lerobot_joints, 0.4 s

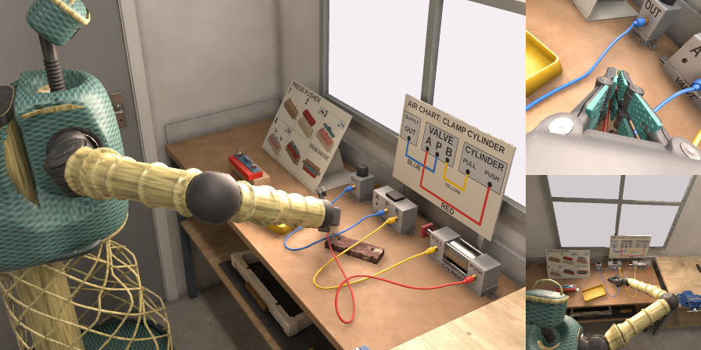R joints 112 56 40 104 -7 -15 92, 793 -239 49, 42 70 -58, 86 -52 0, 4. Torso joints 628. Camera 211 -1718 1109, 21 84 -49, 96 -27 -5
{"j1.pos": 111.8, "j2.pos": 55.8, "j3.pos": 39.9, "j4.pos": 104.2, "j5.pos": -7.0, "j6.pos": -14.6, "j7.pos": 92.4, "grip.pos": 3, "t1.pos": 628.3}

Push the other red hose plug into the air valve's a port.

{"j1.pos": 110.2, "j2.pos": 56.2, "j3.pos": 41.0, "j4.pos": 103.8, "j5.pos": -6.9, "j6.pos": -14.3, "j7.pos": 91.4, "grip.pos": 0, "t1.pos": 628.3}
